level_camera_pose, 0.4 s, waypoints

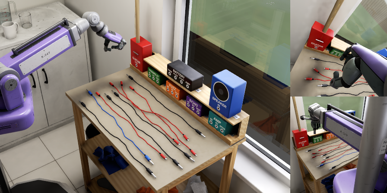R -157 977 1674, -1 100 2, 98 0 22, 21, tips 16 20 106, 17 75 106, 6 37 87, -9 31 79, -18 32 70. Base. Camera 2053, 0 61 80, 100 0 0
R461744669499600502598500522021t500500500i500500500m500500500r500500500l500500500 B500500500

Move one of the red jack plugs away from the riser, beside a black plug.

R466781669500600503599500516009t501508498i500490499r500500499
